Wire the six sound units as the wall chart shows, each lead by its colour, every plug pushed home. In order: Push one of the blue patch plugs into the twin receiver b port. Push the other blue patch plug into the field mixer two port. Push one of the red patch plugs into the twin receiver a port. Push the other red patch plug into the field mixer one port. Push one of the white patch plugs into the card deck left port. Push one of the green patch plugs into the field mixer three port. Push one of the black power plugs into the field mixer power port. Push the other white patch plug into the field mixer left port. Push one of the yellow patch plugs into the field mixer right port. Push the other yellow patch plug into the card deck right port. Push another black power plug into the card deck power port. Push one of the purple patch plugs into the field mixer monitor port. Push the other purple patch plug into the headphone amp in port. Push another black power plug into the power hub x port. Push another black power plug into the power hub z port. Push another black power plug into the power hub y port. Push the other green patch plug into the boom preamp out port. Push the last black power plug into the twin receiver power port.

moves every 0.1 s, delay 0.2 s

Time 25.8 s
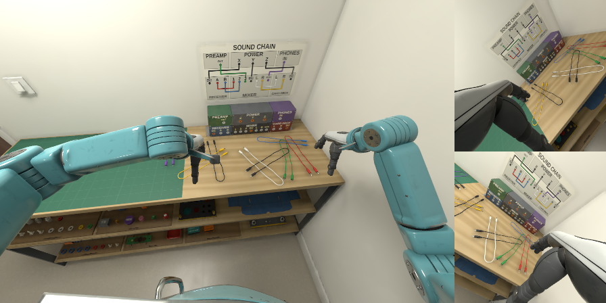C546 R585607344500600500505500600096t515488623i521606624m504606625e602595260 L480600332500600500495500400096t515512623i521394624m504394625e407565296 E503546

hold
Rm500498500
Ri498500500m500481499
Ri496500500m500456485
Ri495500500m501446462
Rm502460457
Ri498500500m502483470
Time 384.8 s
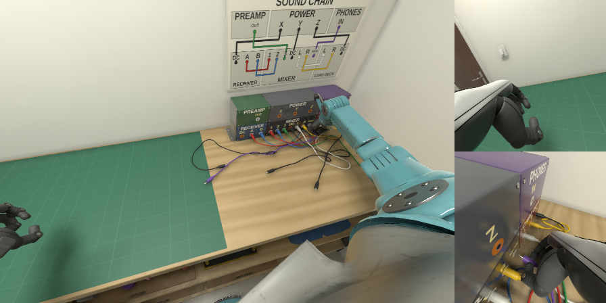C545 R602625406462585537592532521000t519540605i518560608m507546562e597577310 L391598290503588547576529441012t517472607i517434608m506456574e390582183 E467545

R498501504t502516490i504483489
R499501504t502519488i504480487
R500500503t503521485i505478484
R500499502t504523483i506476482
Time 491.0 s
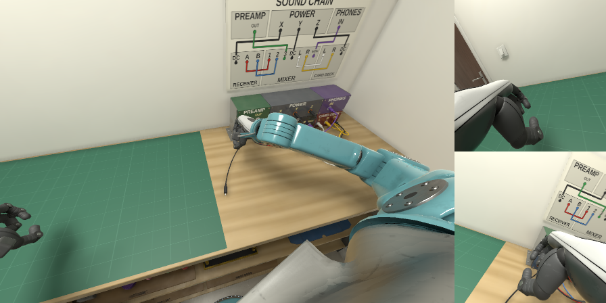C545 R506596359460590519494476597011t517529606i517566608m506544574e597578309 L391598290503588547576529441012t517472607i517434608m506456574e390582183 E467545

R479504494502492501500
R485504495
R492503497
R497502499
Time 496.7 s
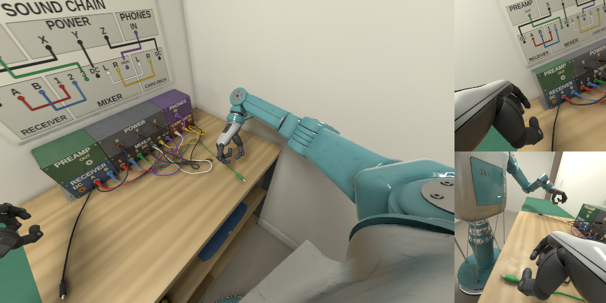C545 R508613348528585456417498444011t517529606i517566608m506544574e555569330 L391598290503588547576529441012t517472607i517434608m506456574e390582183 E467545

R502509500
R500505500
hold
hold
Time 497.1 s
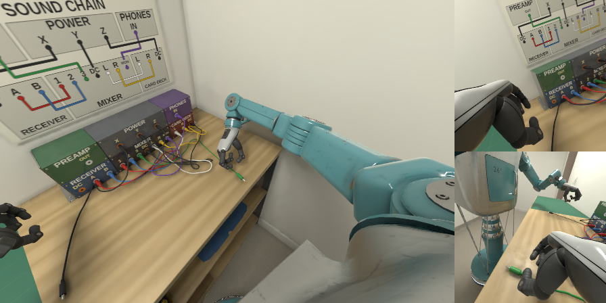C545 R510617348534585459423500436011t517529606i517566608m506544574e551568330 L391598290503588547576529441012t517472607i517434608m506456574e390582183 E467545

hold
hold
Re503493502
Re504488504
Re503488504
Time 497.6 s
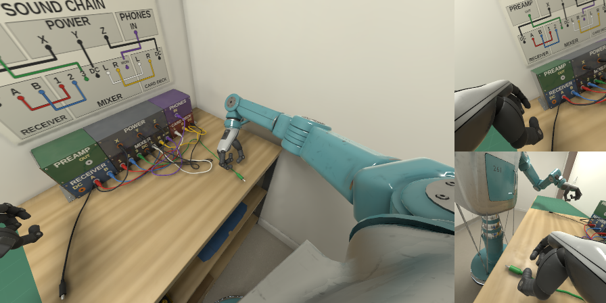C545 R510618348534585459423500436011t517529606i517566608m506544574e551568330 L391598290503588547576529441012t517472607i517434608m506456574e390582183 E467545

Re502489503
Re501489502
Re501489502
hold
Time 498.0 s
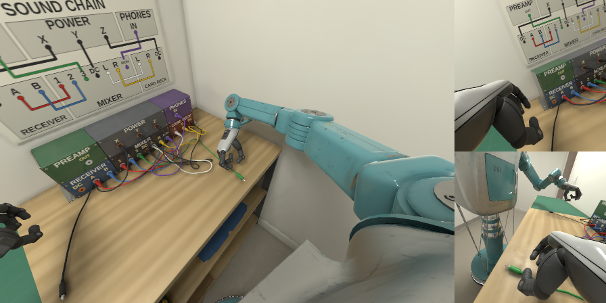C545 R510618348534585459423500436011t517529606i517566608m506544574e552564332 L391598290503588547576529441012t517472607i517434608m506456574e390582183 E467545

R500500500
hold
hold
R505501495
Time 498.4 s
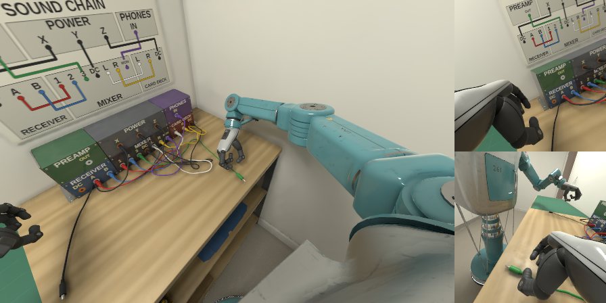C545 R510618348534585459423500436011t517529606i517566608m506544574e552561333 L391598290503588547576529441012t517472607i517434608m506456574e390582183 E467545

R509502490
R512507487500501500500e525499498
R512512487
R508514491500501500500
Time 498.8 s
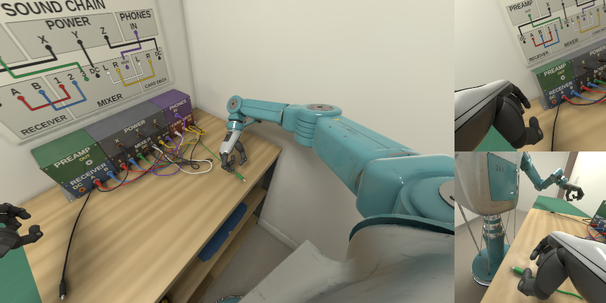C545 R512618346534585459423500436011t517529606i517566608m506544574e556561333 L391598290503588547576529441012t517472607i517434608m506456574e390582183 E467545

R503514496
R500513500
R499512501
R499510501
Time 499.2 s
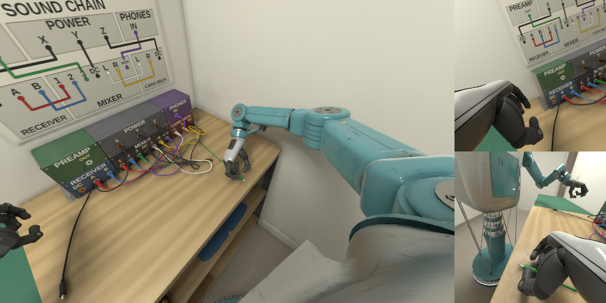C545 R515624342534585459422500437011t517529606i517566608m506544574e562563332 L391598290503588547576529441012t517472607i517434608m506456574e390582183 E467545

R499508501
R499505501
R500504500
Rt500499500
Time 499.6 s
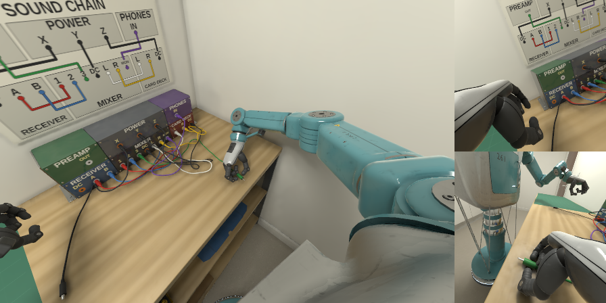C545 R515628342533585459422500437011t517529606i517566607m506543574e559565331 L391598290503588547576529441012t517472607i517434608m506456574e390582183 E467545

Rm500500501
Rt500504501i500496501
hold
Ri501496501
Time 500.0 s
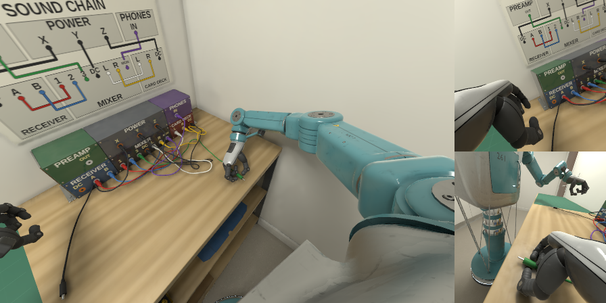C545 R514628343533585459422500437011t518528606i518565607m506543574e559565332 L391598290503588547576529441012t517472607i517434608m506456574e390582183 E467545

Rt499503500i500495500
Ri500495500
Rt499502500i500495500
Rt499502500i500498500
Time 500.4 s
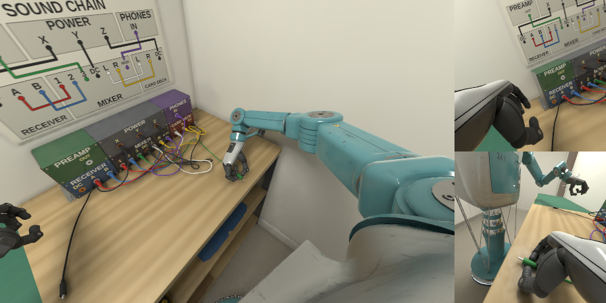C545 R514628343533585459422500437005t518533606i518561608m506543574e559565332 L391598290503588547576529441012t517472607i517434608m506456574e390582183 E467545

Rt499503500i500501500
Rt500509495i502491495m500500499
Rt502519488i504481488m500500497
Rt503525481i506475481m500500497
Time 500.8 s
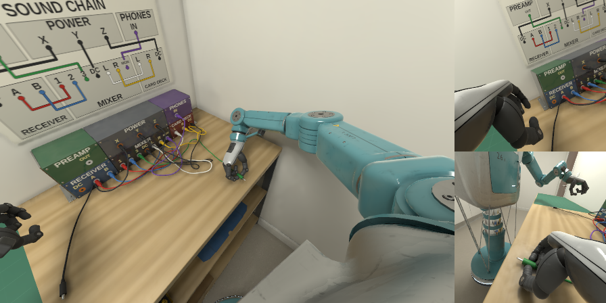C545 R514628343533585459422500437002t518534606i518559607m506543574e559565332 L391598290503588547576529441012t517472607i517434608m506456574e390582183 E467545

Rt503524483m500500497
R501500500t503525482i505476482m500500497
R501497500t503525483m500500497
R501492500m500500497
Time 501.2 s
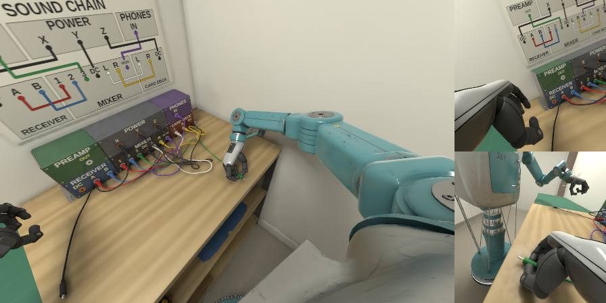C545 R515629342533585459422500437000t519537605i519557606m506544570e559565332 L391598290503588547576529441012t517472607i517434608m506456574e390582183 E467545

R500488500t503521485i505477484m500500497
R500485500t502518488i504480487m500500497
R500482500t501515491i503484490m500500497
R500485500t501511494i502487493m500500497
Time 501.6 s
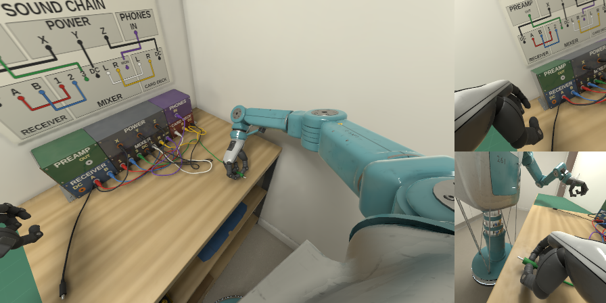C545 R515626342534585459422500437000t518537605i519557607m506544567e561564332 L391598290503588547576529441012t517472607i517434608m506456574e390582183 E467545

R500493500i502488493m500500497
hold
Rm500502499
hold
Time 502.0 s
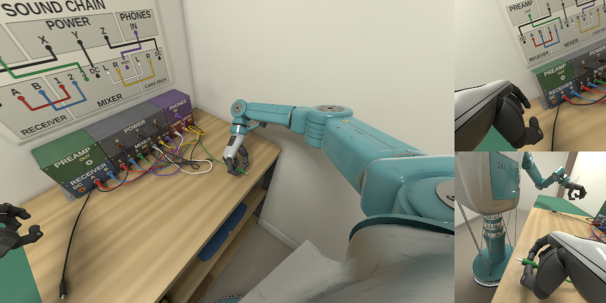C545 R515620342534585459422500437000t518536606i522556607m506544563e563562332 L391598290503588547576529441012t517472607i517434608m506456574e390582183 E467545

hold
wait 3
R499495501500502500500t503511494
R498489502500505500500t504510494i498490494
R498486504500511501500t504509495
